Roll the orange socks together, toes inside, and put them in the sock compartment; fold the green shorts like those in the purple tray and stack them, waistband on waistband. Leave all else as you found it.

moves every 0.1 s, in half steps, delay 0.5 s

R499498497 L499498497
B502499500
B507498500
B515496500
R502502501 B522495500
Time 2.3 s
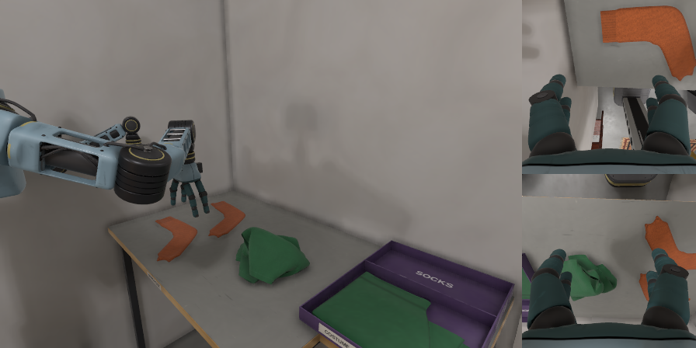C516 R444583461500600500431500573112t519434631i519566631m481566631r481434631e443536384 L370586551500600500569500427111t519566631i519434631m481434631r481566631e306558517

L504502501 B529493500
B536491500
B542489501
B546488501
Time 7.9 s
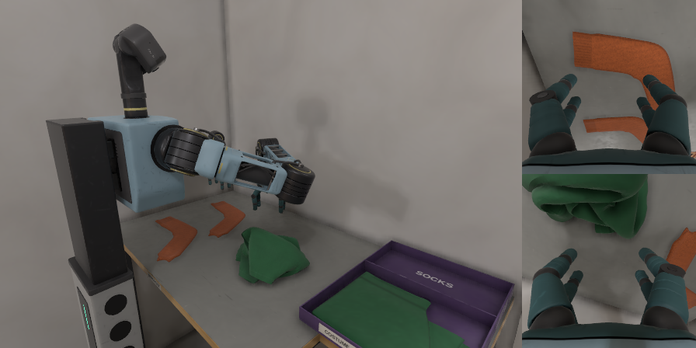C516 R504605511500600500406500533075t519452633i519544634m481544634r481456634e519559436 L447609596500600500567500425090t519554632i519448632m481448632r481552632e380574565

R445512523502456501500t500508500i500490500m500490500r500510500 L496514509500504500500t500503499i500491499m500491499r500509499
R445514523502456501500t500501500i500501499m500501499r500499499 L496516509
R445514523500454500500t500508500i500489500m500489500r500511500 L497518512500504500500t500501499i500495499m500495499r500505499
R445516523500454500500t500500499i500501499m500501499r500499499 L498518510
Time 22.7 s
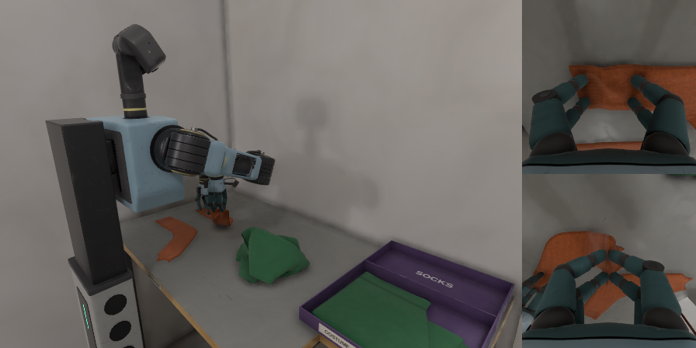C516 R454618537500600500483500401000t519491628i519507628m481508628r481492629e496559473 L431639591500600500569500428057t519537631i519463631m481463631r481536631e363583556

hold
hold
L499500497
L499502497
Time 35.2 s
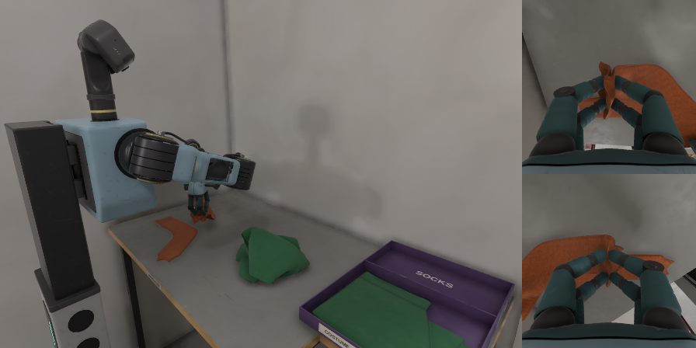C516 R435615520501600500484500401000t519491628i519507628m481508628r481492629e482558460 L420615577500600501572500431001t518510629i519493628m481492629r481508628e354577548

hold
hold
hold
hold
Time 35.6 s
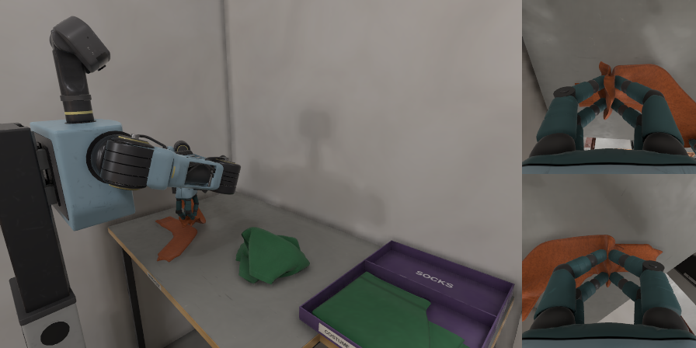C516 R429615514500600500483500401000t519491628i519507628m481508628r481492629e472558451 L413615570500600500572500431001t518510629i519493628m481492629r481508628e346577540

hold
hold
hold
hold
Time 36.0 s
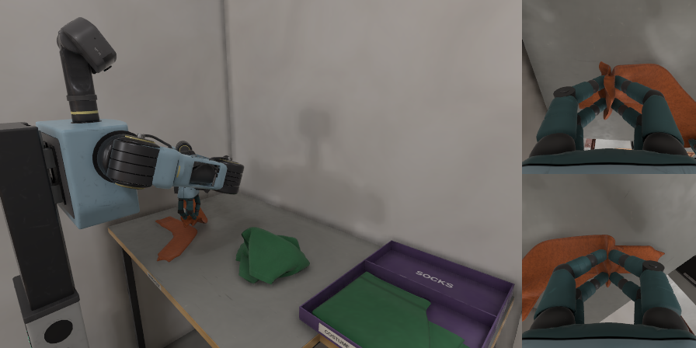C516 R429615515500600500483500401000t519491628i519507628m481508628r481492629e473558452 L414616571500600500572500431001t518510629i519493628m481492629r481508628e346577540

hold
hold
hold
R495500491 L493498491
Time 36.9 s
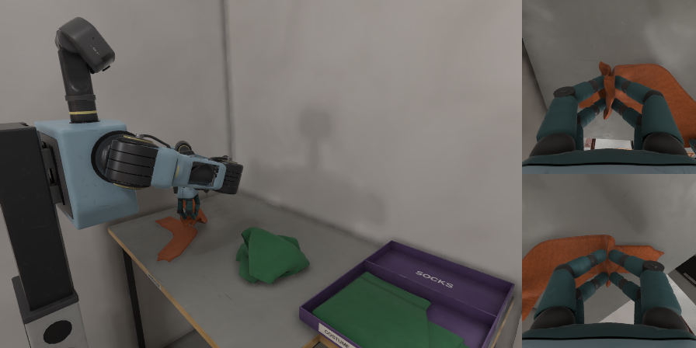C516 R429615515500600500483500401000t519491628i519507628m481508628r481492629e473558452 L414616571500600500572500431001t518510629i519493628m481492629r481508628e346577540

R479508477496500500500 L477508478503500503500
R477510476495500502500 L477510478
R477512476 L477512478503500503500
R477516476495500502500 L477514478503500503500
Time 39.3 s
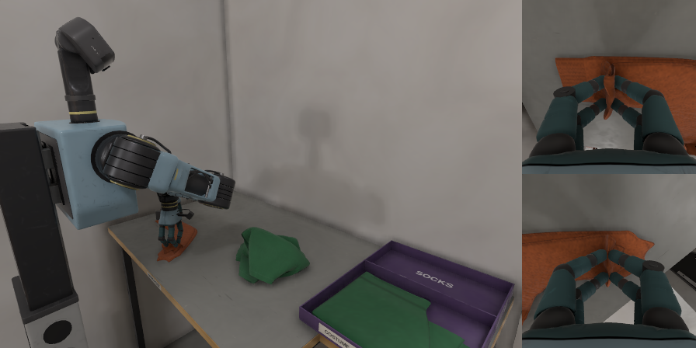C516 R414636500499600491483491402000t519491628i519507628m481508628r481492629e467569450 L398636557494600506572509431001t518510629i519493628m481492629r481508628e328578534

hold
hold
hold
hold
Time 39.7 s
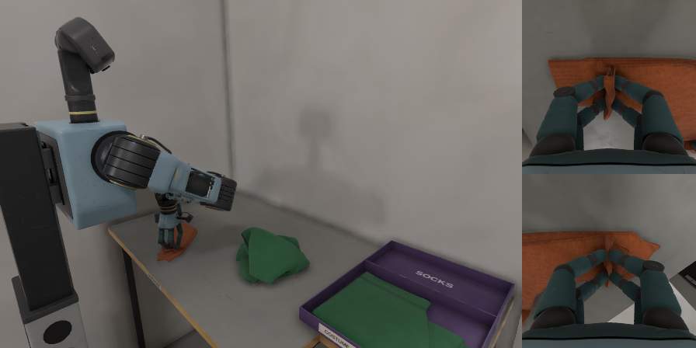C516 R414638500500600498483498401000t519491628i519507628m481508628r481492629e468570448 L398638557499600502573502431001t518510629i519493628m481492629r481508628e326578533

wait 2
R500500496 L498500499
R500502494 L496500500
R499502493 L495500502
R499502493t500520489i500471479m500470478r500531478 L495498502t500490496i500514493m500515493r500485493
R499500493t500519490i500472481m500471480r500529480 L495498502t500491497i500513494m500514494r500486494
R499500491t500515493i500477486m500476485r500524485 L493500501t500492497i500512495m500512495r500488495
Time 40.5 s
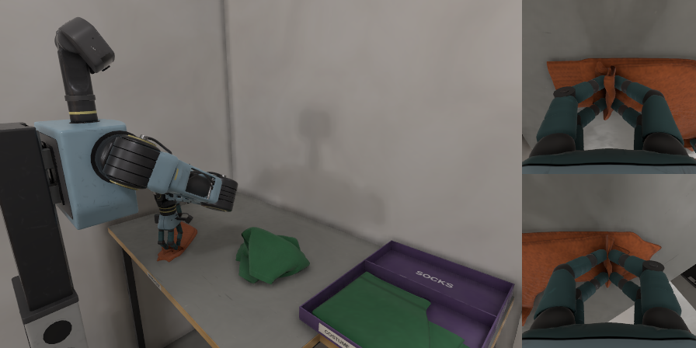C516 R414638499500600500483500401000t519491628i519507628m481508628r481492629e469570448 L398638557500600500573500431001t518510629i519493628m481492629r481508628e325578533

R499500491t500511495i500482490m500481489r500520489 L492500503t500497499i500505498m500506498r500494498
R499502491t500510496i500484492m500483491r500518491 Lt500505501i500494501m500495501r500505501
R499502491t500504499i500492497m500491496r500509496 L494498504t500508502i500490503m500491502r500509502
R499502491t500495502i500505502m500504501r500496501 L494498504t500510502i500487503m500488502r500513502
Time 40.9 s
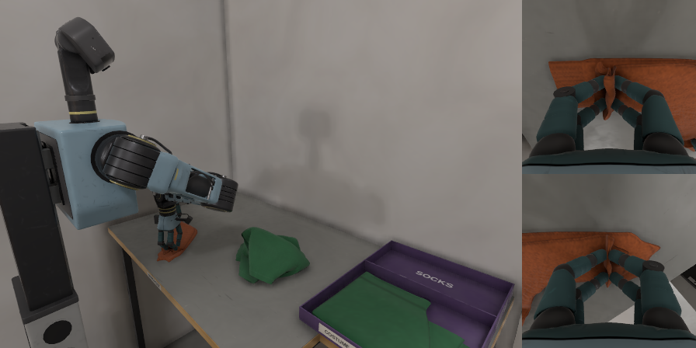C516 R414638499500600500483500401000t519491628i519507628m481508628r481492629e469570447 L397638557500600500573500431001t518510629i519493628m481492629r481508629e325578533

R499500491t500492502i500511503m500510502r500491502 L494500504r500510501
R499500491t499489503i500515503m500513503r500487503 L495500502t500505500i500493500m500493500r500507500
R499500491t499490502i500511502m500510502r500490502 L495500502m500496500
R499502491t499491501i500508501m500508501r500492501 L495500502t500504500i500496500m500495500r500504500
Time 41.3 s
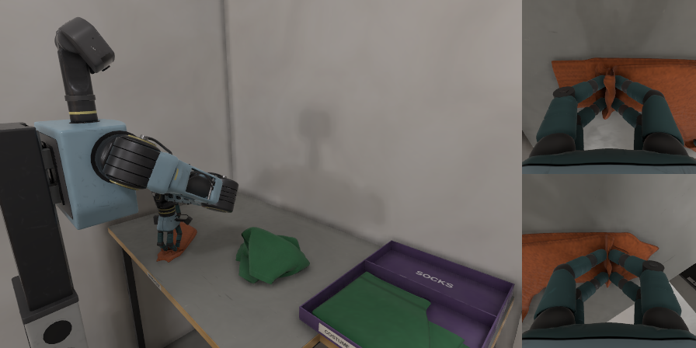C516 R414639498500600500483500401000t519490628i519507628m481508629r481492629e469570447 L396638558500600500573500431006t518512630i519490629m481490630r481510630e324577533

R499502493t500493500i500506500m500506500r500494500 L495500502
R499500493t500493500i500507500m500507500r500493500 L495500502t500505500i500495500m500495500r500505500
R499500493m500507500r500493500 L495500502t500504500
R499500493t500494500i500506500m500508500r500492500 L495500502t500506500i500495500m500495500r500505500
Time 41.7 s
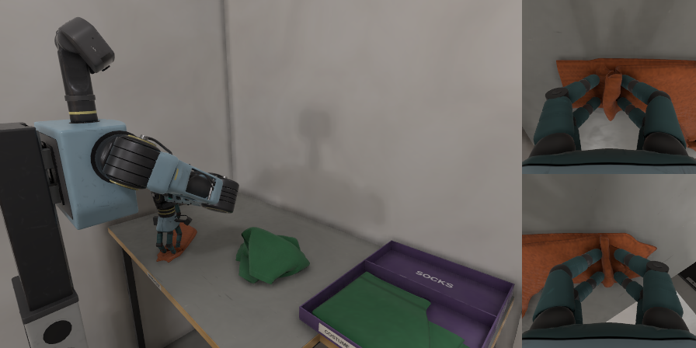C516 R414639497500600500483500401019t519482631i519517631m481517631r481483631e470570446 L395638559500600500573500431026t518521631i519479631m481479631r481521631e323577533

R499502491i500502500 L495500502t500506500r500504501
R499500491t501496500i500501500m500507501r500493500 L495498502t500508500i500495500m500495500r500507501
R499500491i500499500m500504501r500497501 L494498504r500507501
R499500491r500498500 L494500504t501507500i500495500m500495500r500509500
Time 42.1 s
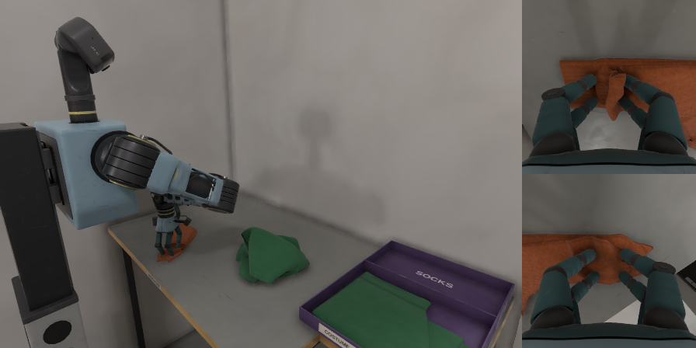C516 R413639496500600500483500401034t518474631i519524631m481523631r481477631e470571446 L394638560500600500573500431034t518526631i519475631m481474631r481525631e323576533

Rt500501500i500500499m500499500r500501500 L494500504t501505499
R500502494t499500500i500503500m500501500r500499500 Lt501506499i500495500m500495500r500508499
Ri500504500 Lr500507499
R500500496 Lt500501500
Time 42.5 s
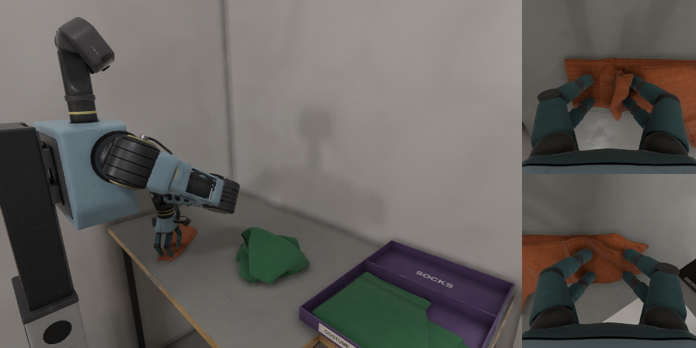C516 R413639495500600500483500401042t519469631i519527631m481529631r481470631e471571446 L394639561500600500573500431046t518533631i519470631m481470631r481530631e322576533

Lt499497501r500502500
Rm500502500 Li500506499m500506499r500495500
Rt501500500 Lt499491500i500514498m500514498r500485499
Lt500487498i500521496m500521496r500478497
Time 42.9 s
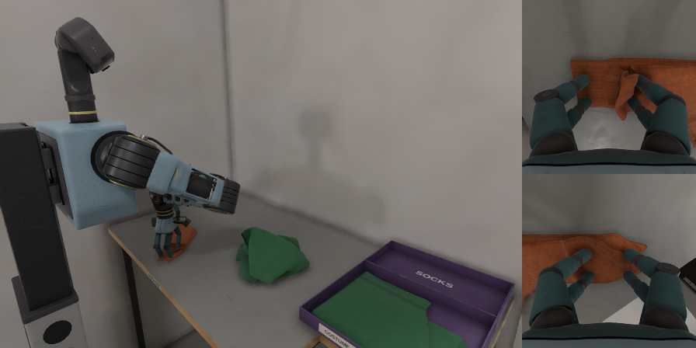C516 R413639494500600500483500401043t518469631i519528631m481530631r481469631e471571445 L393639562500600500573500431058t519540630i519465631m481465631r481538631e322575533

Lt500490499i500514498m500514498r500484499
Rt500501500 Lt500493499
Lt500496501i500502501m500502501
Lr500500501
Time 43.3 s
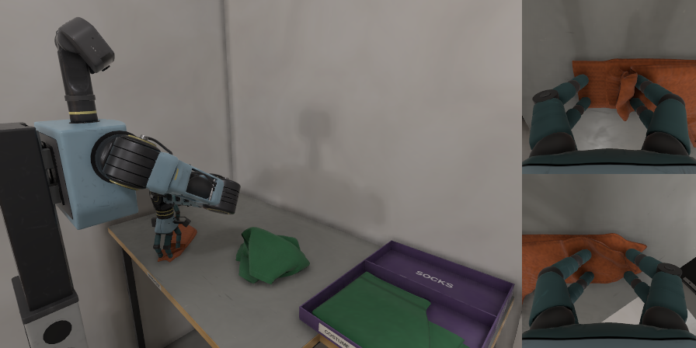C516 R413639494500600500483500401045t518469631i519530631m481531631r481469631e471571445 L393639562500600500573500431055t519538631i519466631m481466631r481539631e322575533

Lm500499502
Li500500501
Rt500499500i500502501m500501500 Lt500499500
R499494497m500502500r500499501 L501492496i500499501
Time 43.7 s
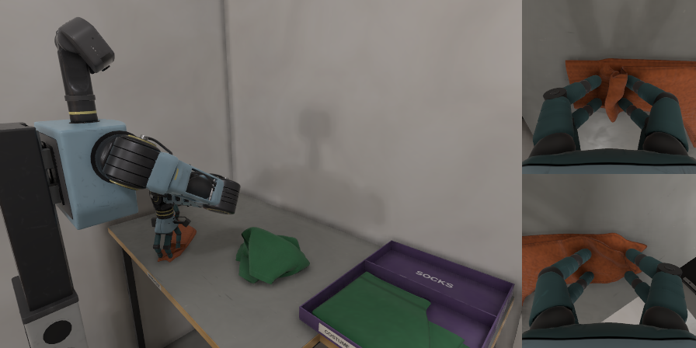C516 R413639494500600500483500401045t519469631i519530631m481531631r481469631e471571445 L393639562500600500573500431027t518526630i519482628m481482628r481522629e322575533

R499486497t500498500i500502500m500503500r500498501 L502486494
R501478498t500498500m500502500 L505478493
R501474498t500497500i500502500m500502500r500498500 L506474491r500501500
R501472498t500498500i500502500m500501500 L507470492t500505501i500489501m500490501r500507501
R499470497t500498500i500503500m500502500r500498499 L507468492t500513501i500481501m500482501r500515501
R499470497 L507468494t500512500
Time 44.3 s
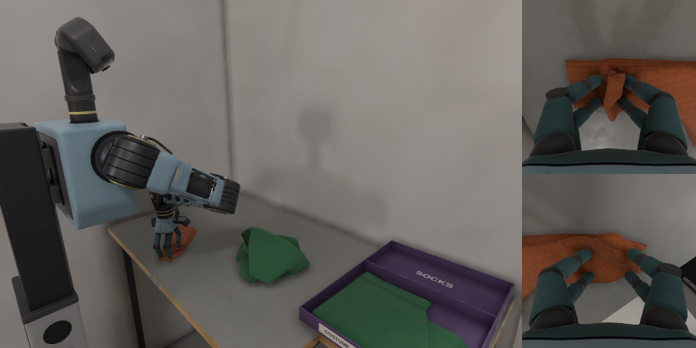C516 R413638494500600500483500401047t519468631i519532632m481532631r481468631e471571445 L393638562500600500573500431026t518524631i519482630m481481630r481522630e322575533

R499470497t500498500i500502500m500502500r500498500 L509470495
R501474498 L508474497
R501476498t500499500r500499500 L508476497t500501500
hold
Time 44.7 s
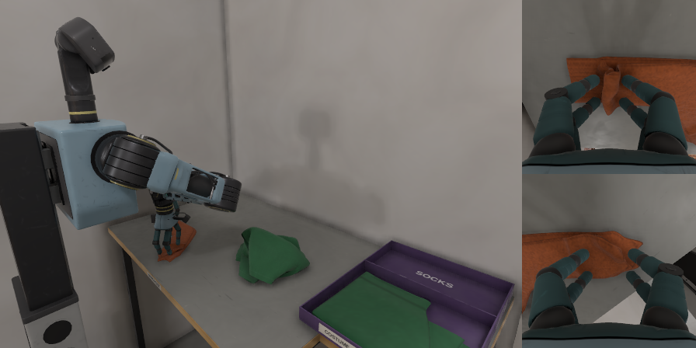C516 R413634494500600500483500401051t519466631i519534631m481534631r481466632e472569446 L394634561500600500573500431033t518526631i519477631m481477631r481525631e322575534

hold
hold
hold
hold
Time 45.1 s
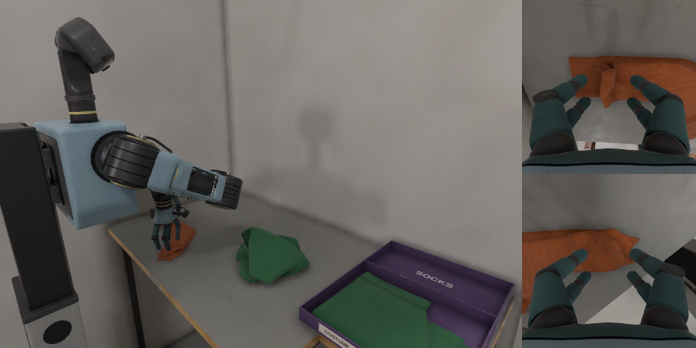C516 R413630494500600500483500401055t519464631i519535631m481536631r481464631e473568446 L395630560500600500573500431057t518536631i519463632m481464632r481536631e323574535

L500498500 B499499500
L498498506 B498497500
L498498510 B497495500
L496498516 B496493500
L496498520 B494491500
L494498526 B493490500
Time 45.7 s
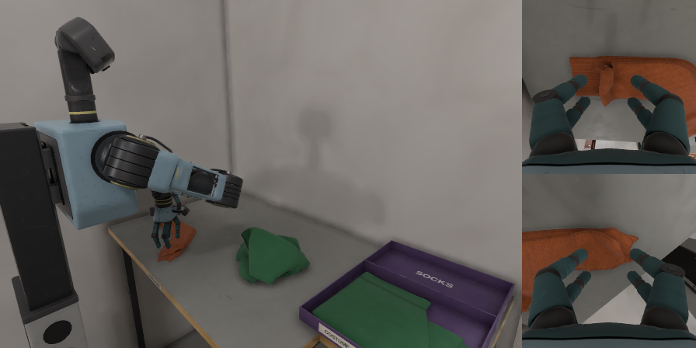C516 R413628494500600500483500401055t519464631i519535631m481536631r481464631e473567446 L396628560500600500573500431057t518537631i519463631m481463631r481537631e323574535

R500498496 L493498527 B492489500
L494498532 B492488500
L494498536 B491487500
L493498538 B491487500
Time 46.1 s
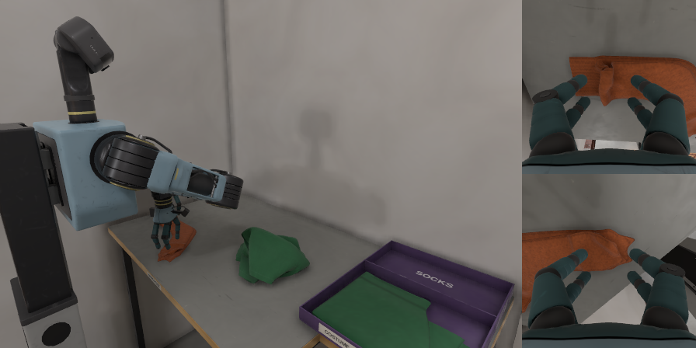C516 R413628492500600500483500401055t519464631i519535631m481536631r481464631e473567444 L396628560500600500573500431057t518537631i519463631m481463631r481537631e324574534

L493498538 B491486500
L491498538 B491486500
L494498536 B491487500
L493498534 B492489500
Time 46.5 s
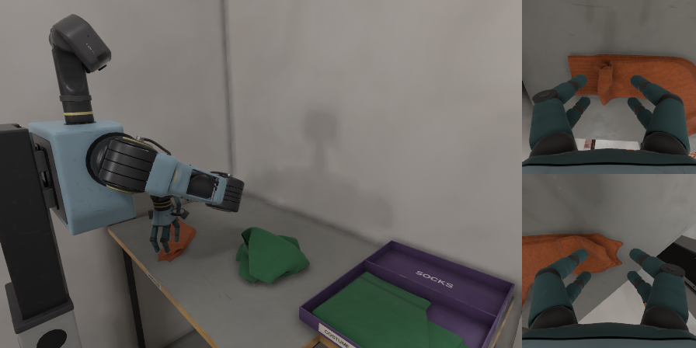C516 R414628486500600500483500401055t519464631i519535631m481536631r481464631e474567439 L395628559500600500573500431057t518537631i519463631m481463631r481537631e325573529

L494498532 B493489500
L493500527 B494490500
L497498523 B494492500
L497498518 B496494500
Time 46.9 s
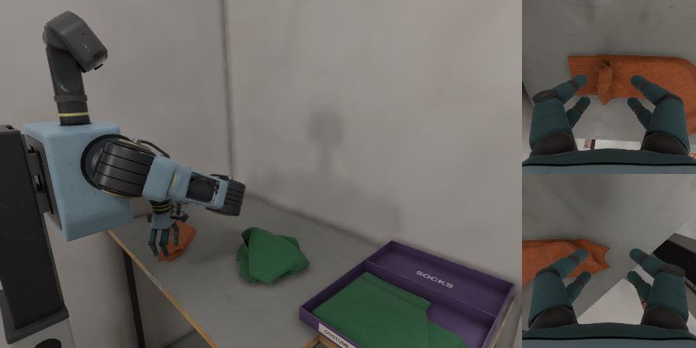C516 R416628480500600500483500401055t519464631i519535631m481536631r481464631e475567432 L396628559500600500573500431057t518537631i519463631m481463631r481537631e328573523

L497498514 B497496500
hold
hold
hold
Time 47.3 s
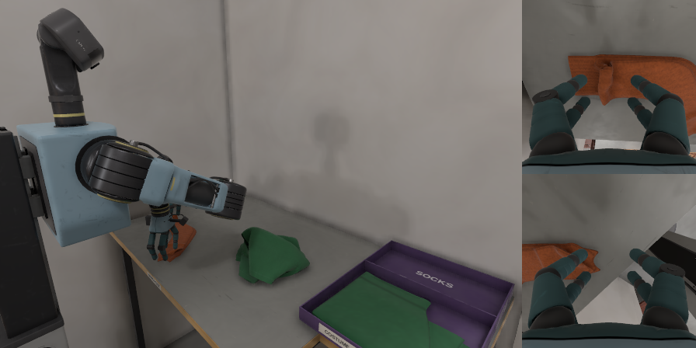C516 R416628474500600500483500401055t519464631i519535631m481536631r481464631e476567427 L396628560500600500573500431057t518537631i519463631m481463631r481537631e331572519

hold
hold
R512494486500502500500 L504498500t500499500i500501500m500501500r500499500
R523490475 L507498505t500496499i500507499m500507499r500493499
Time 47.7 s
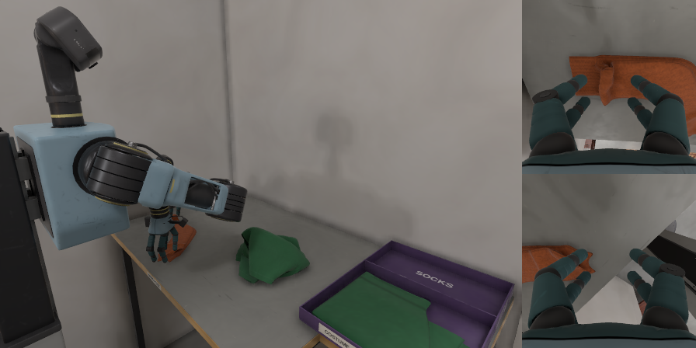C516 R417628472500600500483500401055t519464631i519535631m481536631r481464631e477567424 L395628560500600500573500431057t518537631i519463631m481463631r481537631e332572517

R535486467500504500500 L512498509t500498500i500503500m500502500r500498500
R541484462500504500500 L513498510t500495499i500508499m500508499r500492499
R544482459500506500500 L513498510t500499500i500501500m500501500r500499500
R548482457500506500500i500501500r500499500 L512500509t500495500i500507499m500507499r500493499
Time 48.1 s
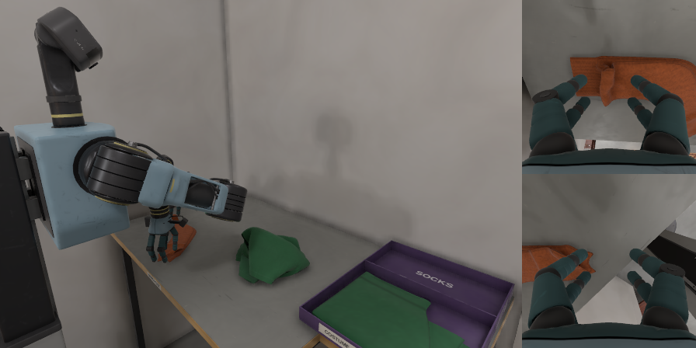C516 R417628472500600500483500401055t519464631i519535631m481536631r481464631e477567424 L395628560500600500573500431057t518537631i519463631m481463631r481537631e332572517

R549480453500506500500 L512500509t500500501i500501500m500501500r500500501
R553480448500506500500 L513500510t500496500i500507499m500507499r500493499
R556480445498506499500 L513500510t500498500i500500501m500500501r500500501
R560480442498508499500t500499500i500501500m500501500 L513500512t500495499i500506499m500506499r500494499
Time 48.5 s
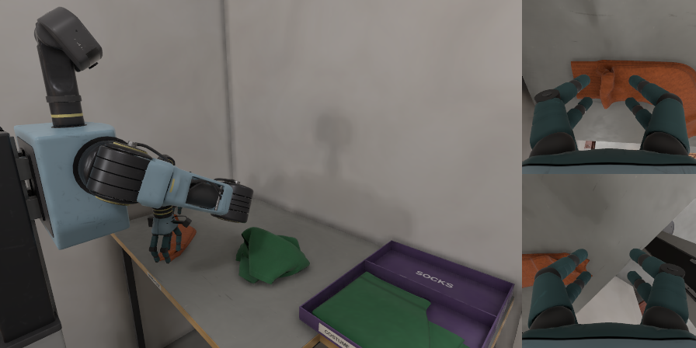C516 R421626468500600500482500402055t519464631i519536631m481536631r481464631e482566420 L397628562500600500573500431050t518534631i519467631m481467631r481533631e334573518

R562478441498508499500 L512502509t500497500i500500501m500500501r500500501
R562478441500508500500 L512502509t500496500i500507499m500507499r500493499
R562480443501508498500 L510502506i500500501m500500501r500499501
R558482441501508498500i500501500m500501500r500499500 L509504506t500496500i500507499m500507499r500493499
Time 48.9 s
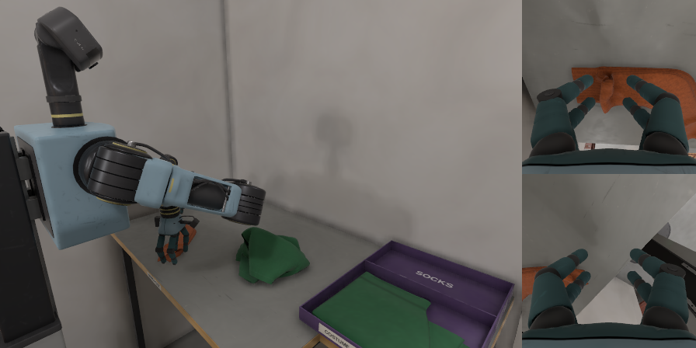C516 R429623461499600501478500402056t519464631i519536631m481536631r481464631e489564412 L399629564500600500573500431042t518531631i519472631m481472631r481528631e337573518

R555482444498508499500 L507508505t500498500i500500501m500500501r500500501
R554482446498508499500t500499500i500501500m500501500 L505512504t500496499i500507498m500507498r500493498
R552484450498510499500m500501500r500499500 L504516501t500501500i500500501m500499500r500500501
R549486453498510499500 L504518501t500497499i500506498m500506498r500494498
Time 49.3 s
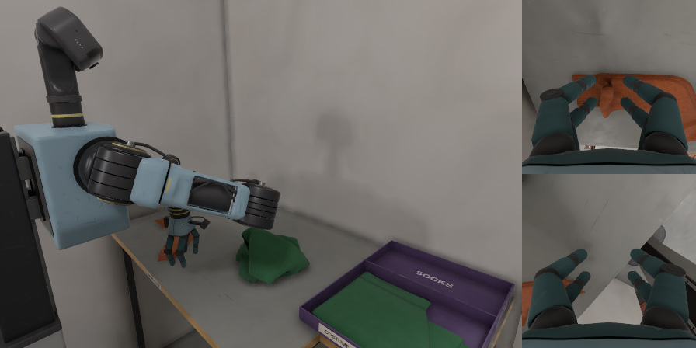C516 R440620452499600500474500403057t519463631i519537631m481536631r481464631e497561400 L401629566500600500573500431034t518526631i519475631m481475631r481525631e340574519

R544488455498510499500 L503520499t500499501i500499501m500499501r500502501
R540488460500508500500 L502518501t500496499i500506498m500506498r500493498
R529492471 L501514498t500500501i500497501m500497501r500503501
hold
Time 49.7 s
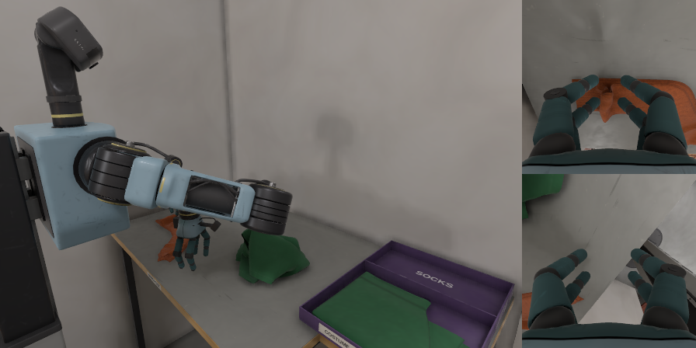C516 R449617443500600501470501405058t519463631i519537631m481537631r481463631e501557387 L402631567500600500573500431027t518522630i519479631m481479631r481521631e342574519

hold
Lm500498501
hold
hold
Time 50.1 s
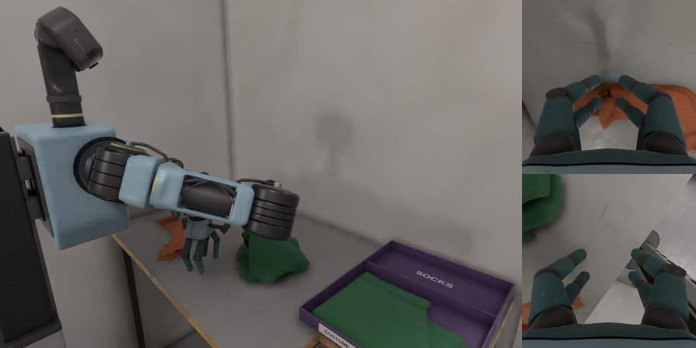C516 R457615436500600500464500407059t519462631i519537631m481537631r481463631e503553374 L403634568500600500573500431022t518520630i519482630m481482630r481518630e344575519

hold
L498500499
L498504499
L500508500
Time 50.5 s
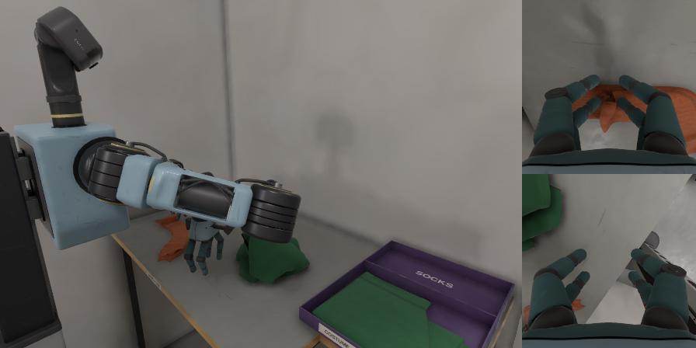C516 R459614434500600501463501407059t519462631i519537631m481537631r481463631e503552371 L403635568500600500573500431025t518521631i519480631m481480631r481520631e344575519

L500510500
L501510498
L499510497
L499510497
L498510499
L498510499
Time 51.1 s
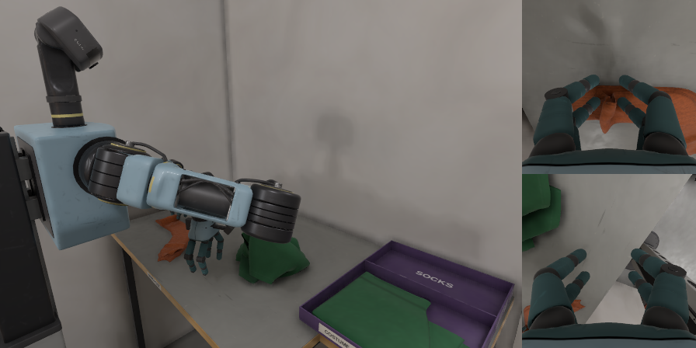C516 R459614434500600500463500407059t519462631i519537631m481537631r481463631e503552371 L403636568500600500573500431025t518521631i519480631m481479631r481520631e344576518

L499510497
L499508497
hold
L498498499
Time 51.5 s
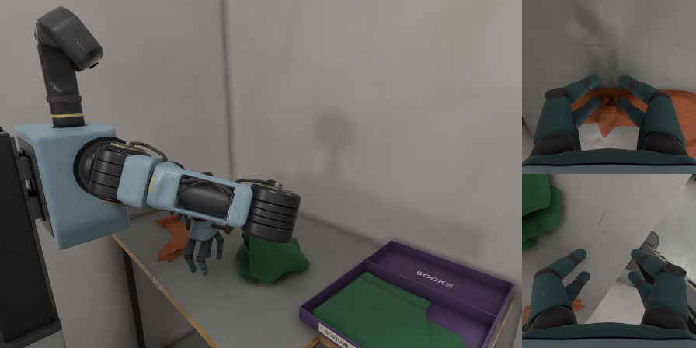C516 R459614434500600500463500407059t519462631i519537631m481537631r481463631e503552371 L403638568500600500573500431025t518521631i519480631m481479631r481520631e345576518

hold
hold
hold
hold
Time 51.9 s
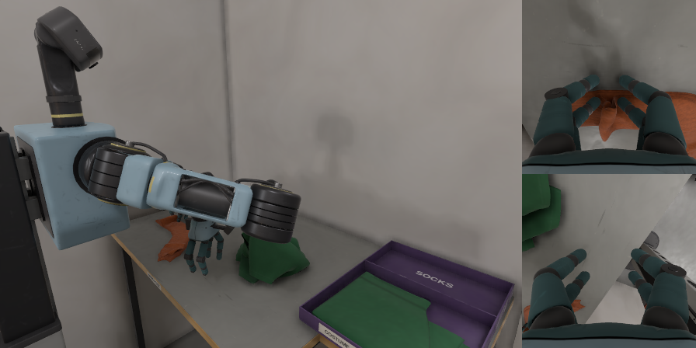C516 R459614434500600501463500407059t519462631i519537631m481537631r481463631e503552371 L403639568500600500573500431025t518521631i519480631m481479631r481520631e345576518

hold
hold
L497500501
Lt500502500i500498500m500498500r500503501
L495500502m500497500
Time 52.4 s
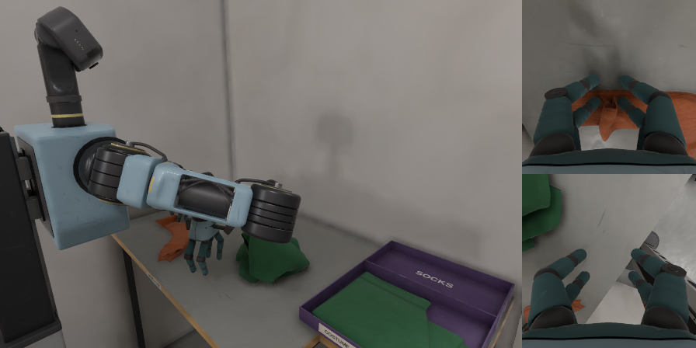C516 R459614434500600500463500407059t519462631i519537631m481537631r481463631e503552371 L403639568500600500573500431025t518521631i519480631m481479631r481521631e345576518

L494500504t500504500i500496500m500494500r500506500
L492502503m500494500
L494500504t500504500i500495500m500493500r500507500
L495500502m500494500r500506500
L495500502t500504500i500495500m500492500r500508500
L495500502m500496500r500507500
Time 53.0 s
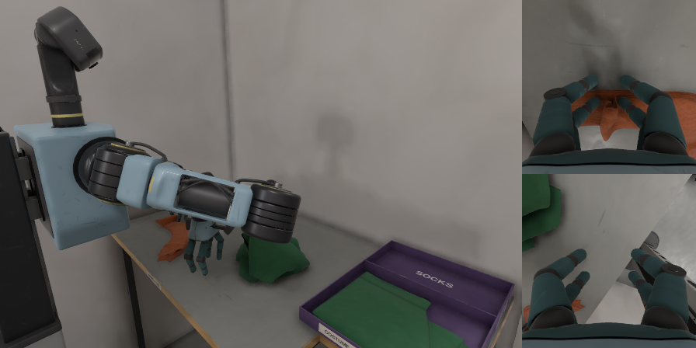C516 R459614434500600500463500407059t519462631i519537631m481537631r481463631e503552371 L403639569500600500573500431028t518523631i519478631m481478631r481522631e345576518

L495500502t500505500i500495500r500508500
L495500502r500507500
L495500502t500505500i500495500m500498500r500508500
L494500504t500503500
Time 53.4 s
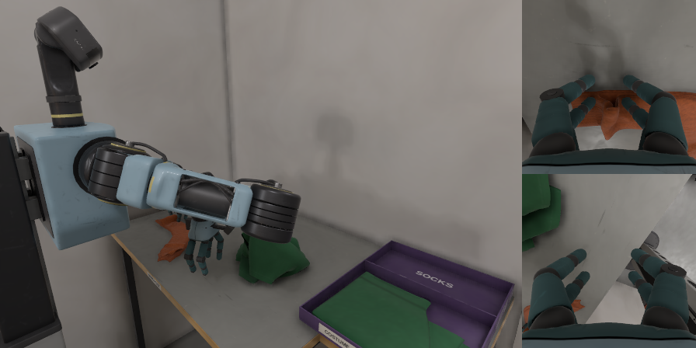C516 R459614434500600500463500407059t519462631i519537631m481537631r481463631e503552371 L402639570500600500573500431037t518527631i519473631m481471631r481528631e345576518

L494500504t500504500i500496500m500496500r500507500
L494500504i500497500
L495500502t500504500i500495500m500495500r500506500
L495500502
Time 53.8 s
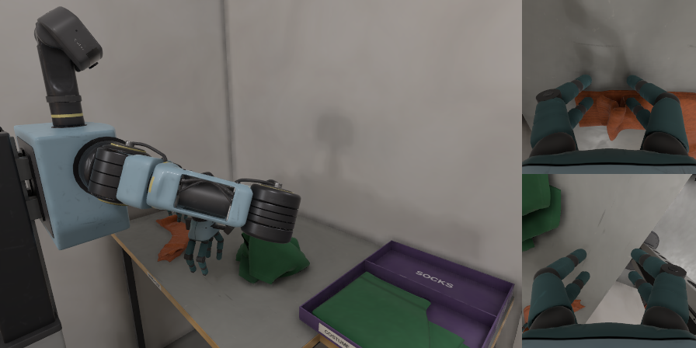C516 R459614434500600500463500407059t519462631i519537631m481537631r481463631e503552371 L401639570500600500573500431047t518532631i519469631m481468631r481535631e345576518

L493500501t500505500i500495500m500493500r500506500
L492500503r500504500
Lt500505500i500495500m500492500r500505500
L494500504t500503500
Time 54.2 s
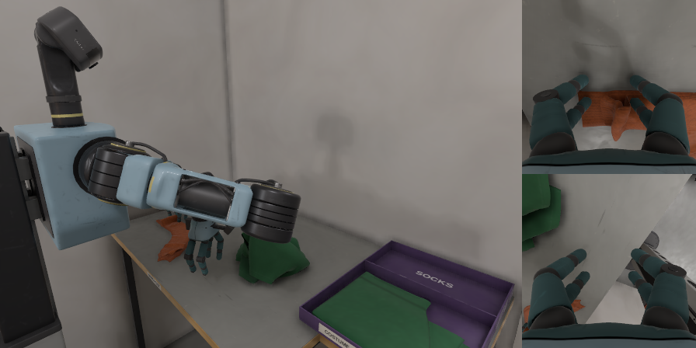C516 R459614434500600500463500407059t519462631i519537631m481537631r481463631e503552371 L400639571500600500572500431055t518536631i519465631m481465631r481541631e345576518

L495500502t500504500i500495500m500492500r500505500
Lm500492500
hold
Lm500493499r500502500
